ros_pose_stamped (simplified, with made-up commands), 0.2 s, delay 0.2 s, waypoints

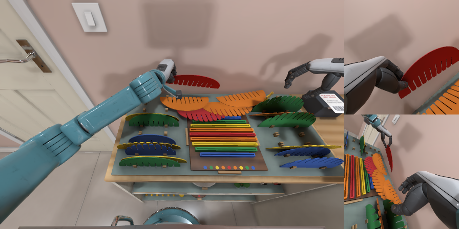R 500 -414 215, 11 9 -99, 76 63 14, 44, tips 15 17 124, 21 76 126, 4 77 125. L 627 -4 167, 50 -25 -83, -83 13 -54, 0, tips 15 -41 124, 21 -54 125, 5 -53 125. Base. Head 0 52. Camera 155 0 525, 61 0 -79, 0 -100 0
right_pose: {position: {x: 0.5002, y: -0.4142, z: 0.2150}, orientation: {x: 0.424, y: 0.903, z: 0.064, w: 0.029}}
right_gripper: {position: 0.0442}
right_thumb: {thumb_x: 0.0150, thumb_y: 0.0171, thumb_z: 0.1241}
right_index: {index_x: 0.0209, index_y: 0.0759, index_z: 0.1257}
right_middle: {middle_x: 0.0040, middle_y: 0.0767, middle_z: 0.1254}
left_pose: {position: {x: 0.6270, y: -0.0039, z: 0.1671}, orientation: {x: -0.604, y: 0.741, z: -0.266, w: 0.121}}
left_gripper: {position: 0.0000}
left_thumb: {thumb_x: 0.0154, thumb_y: -0.0405, thumb_z: 0.1237}
left_index: {index_x: 0.0209, index_y: -0.0538, index_z: 0.1251}
left_middle: {middle_x: 0.0046, middle_y: -0.0528, middle_z: 0.1247}
base: {forward: 0.0000, left: 0.0000, turn_left: 0.000}
head: {pan: -0.001, tilt: 0.908}

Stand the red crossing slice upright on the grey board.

right_pose: {position: {x: 0.4944, y: -0.3846, z: 0.2292}, orientation: {x: 0.363, y: 0.927, z: 0.070, w: 0.069}}
right_gripper: {position: 0.0286}
right_thumb: {thumb_x: 0.0150, thumb_y: 0.0273, thumb_z: 0.1241}
right_index: {index_x: 0.0209, index_y: 0.0699, index_z: 0.1257}
right_middle: {middle_x: 0.0040, middle_y: 0.0713, middle_z: 0.1253}
left_pose: {position: {x: 0.6134, y: -0.0068, z: 0.1999}, orientation: {x: -0.561, y: 0.784, z: -0.223, w: 0.145}}
left_thumb: {thumb_x: 0.0162, thumb_y: -0.0492, thumb_z: 0.1207}
left_index: {index_x: 0.0211, index_y: -0.0489, index_z: 0.1234}
left_middle: {middle_x: 0.0041, middle_y: -0.0496, middle_z: 0.1234}
base: {forward: -0.0001, left: -0.0007, turn_left: 0.000}
head: {pan: -0.003, tilt: 0.907}
